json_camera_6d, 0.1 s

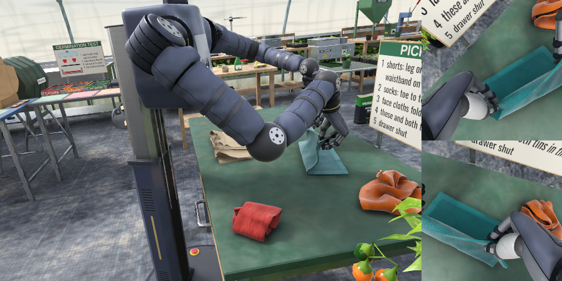R 382 5 940, -29 73 62, 93 36 0, 0, tips 14 37 126, 21 50 126, 3 50 126, -13 47 122, -28 49 109. L 404 -62 1097, -36 90 22, -92 -38 5, 0, tips 13 -38 125, 20 -52 126, 4 -51 126, -13 -47 122, -28 -49 110. Base. Camera 1317, -9 -92 -38
{"right": {"position": [0.382, 0.005, 0.940], "rotation": [0.226, -0.573, 0.787, 0.931, 0.365, -0.002], "gripper": 0.000, "thumb": [0.014, 0.037, 0.126], "index": [0.021, 0.050, 0.126], "middle": [0.003, 0.050, 0.126], "ring": [-0.013, 0.047, 0.122], "little": [-0.028, 0.049, 0.109]}, "left": {"position": [0.404, -0.062, 1.097], "rotation": [-0.136, 0.187, -0.973, -0.922, -0.384, 0.055], "gripper": 0.000, "thumb": [0.013, -0.038, 0.125], "index": [0.020, -0.052, 0.126], "middle": [0.004, -0.051, 0.126], "ring": [-0.013, -0.047, 0.122], "little": [-0.028, -0.049, 0.110]}, "base": [0.000, 0.000, 0.000]}

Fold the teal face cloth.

{"right": {"position": [0.402, 0.019, 0.941], "rotation": [0.238, -0.565, 0.790, 0.913, 0.408, 0.018], "gripper": 0.000, "thumb": [0.017, 0.062, 0.117], "index": [0.020, 0.039, 0.121], "middle": [0.004, 0.044, 0.123], "ring": [-0.013, 0.047, 0.122], "little": [-0.028, 0.049, 0.109]}, "left": {"position": [0.422, -0.050, 1.100], "rotation": [-0.107, 0.192, -0.976, -0.905, -0.424, 0.016], "gripper": 0.000, "thumb": [0.016, -0.060, 0.117], "index": [0.020, -0.040, 0.121], "middle": [0.005, -0.044, 0.123], "ring": [-0.013, -0.048, 0.122], "little": [-0.028, -0.050, 0.110]}, "base": [0.000, 0.000, 0.000]}
